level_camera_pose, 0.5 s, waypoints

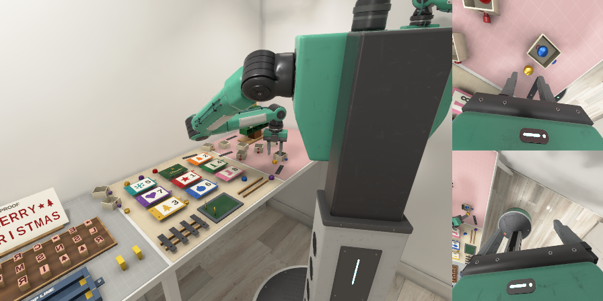R 719 122 1000, 0 100 0, 98 0 -20, 110. L 213 538 1070, -1 100 0, 96 1 -29, 44. Base. Camera 1366, -2 43 90, 100 6 0
R680531500500600500598500480110 L553634518499600500596501471044 B500500500

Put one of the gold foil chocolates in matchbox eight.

L554645517499600500596501471044
